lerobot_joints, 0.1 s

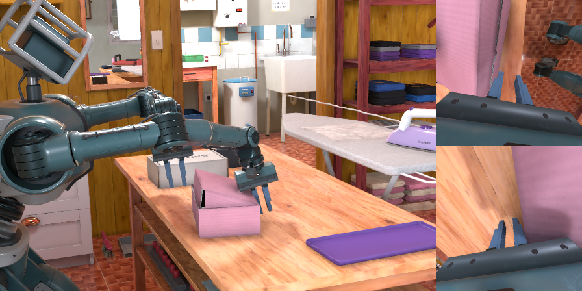R joints 98 -1 -116 49 -77 67 -40, 629 -16 36, 24 0 -97, -97 3 -24, 17. L joints 96 23 -86 112 90 -93 -4, 393 33 114, 13 -1 -99, -99 5 -13, 25. Torso joints 271. Base. Camera 243 -1706 577, 15 97 -20, 99 -16 -3
{"right_j1.pos": 98.1, "right_j2.pos": -0.5, "right_j3.pos": -116.3, "right_j4.pos": 49.0, "right_j5.pos": -76.9, "right_j6.pos": 66.7, "right_j7.pos": -40.2, "right_grip.pos": 15, "left_j1.pos": 95.8, "left_j2.pos": 23.3, "left_j3.pos": -85.9, "left_j4.pos": 111.7, "left_j5.pos": 90.0, "left_j6.pos": -93.3, "left_j7.pos": -4.5, "left_grip.pos": 23, "t1.pos": 270.5, "forward.pos": 0.0, "left.pos": 0.0, "turn_left.pos": 0.0}

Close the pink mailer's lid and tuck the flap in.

{"right_j1.pos": 97.9, "right_j2.pos": -0.4, "right_j3.pos": -117.0, "right_j4.pos": 50.1, "right_j5.pos": -77.9, "right_j6.pos": 65.4, "right_j7.pos": -39.0, "right_grip.pos": 15, "left_j1.pos": 100.7, "left_j2.pos": 25.3, "left_j3.pos": -83.8, "left_j4.pos": 110.5, "left_j5.pos": 91.6, "left_j6.pos": -95.1, "left_j7.pos": -8.0, "left_grip.pos": 23, "t1.pos": 269.5, "forward.pos": 0.0, "left.pos": -0.1, "turn_left.pos": 0.0}
